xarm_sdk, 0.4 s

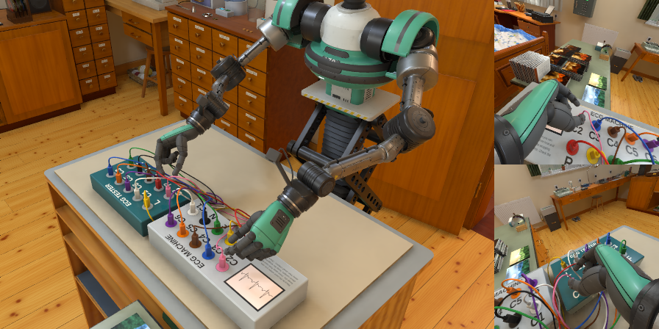R 687 -81 951, 54 47 -69, 66 -75 0, 8, tips 15 30 125, 16 64 125, 6 43 74, -10 40 66, -22 39 60. L 767 242 962, 39 -62 -68, -85 -53 0, 9, tips 15 -30 125, 15 -64 126, 7 -44 74, -10 -40 66, -22 -39 60. Camera 1235 738 1613, -60 -58 -55, -70 71 2
right.set_servo_cartesian([687.4, -80.9, 951.3, 179.9, -46.2, 41.2])
right.set_gripper_position(74)
right.move_thumb(15.2, 30.2, 124.5)
right.move_index(15.5, 63.8, 125.1)
right.move_middle(6.1, 43.3, 74.2)
right.move_ring(-9.7, 39.9, 66.0)
right.move_little(-21.5, 39.2, 60.0)
left.set_servo_cartesian([766.7, 242.1, 962.1, -179.7, -46.8, -58.5])
left.set_gripper_position(80)
left.move_thumb(15.3, -29.9, 124.5)
left.move_index(15.1, -64.4, 125.8)
left.move_middle(6.7, -43.6, 74.2)
left.move_ring(-9.9, -40.0, 65.7)
left.move_little(-21.6, -39.4, 59.6)

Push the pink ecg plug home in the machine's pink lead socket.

right.set_servo_cartesian([695.2, -75.2, 928.4, 180.0, -46.2, 41.1])
right.set_gripper_position(75)
right.move_thumb(15.1, 30.2, 124.6)
right.move_index(15.4, 63.8, 125.1)
right.move_middle(6.0, 43.2, 74.2)
right.move_ring(-9.7, 40.5, 65.2)
right.move_little(-21.4, 39.1, 59.5)
left.set_servo_cartesian([772.0, 234.9, 939.7, -179.7, -46.7, -58.4])
left.set_gripper_position(78)
left.move_thumb(14.6, -29.5, 124.4)
left.move_index(14.8, -64.6, 125.5)
left.move_middle(6.6, -43.3, 74.1)
left.move_little(-21.1, -39.7, 58.8)
